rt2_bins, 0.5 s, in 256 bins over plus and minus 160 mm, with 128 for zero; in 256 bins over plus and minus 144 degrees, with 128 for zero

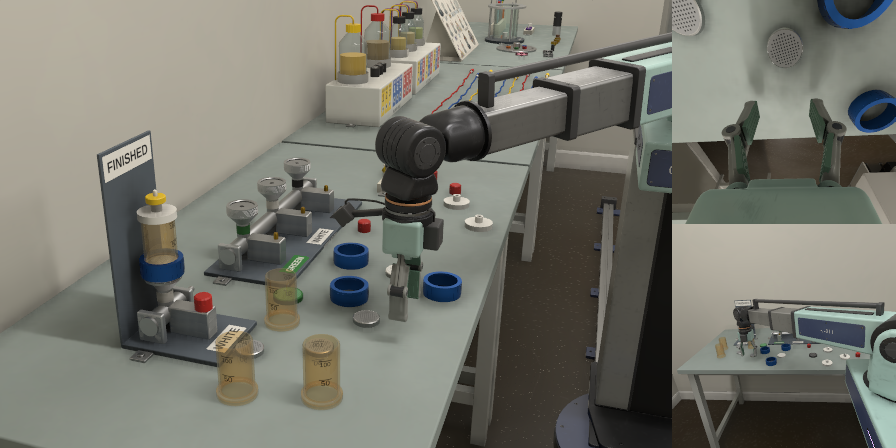R 595 -446 46, 0 0 -100, -100 2 0, 60. Base. Camera 1538 -229 560, -88 -30 -38, -32 95 0

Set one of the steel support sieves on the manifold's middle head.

0 126 89 137 128 128 114 96 128 128 128
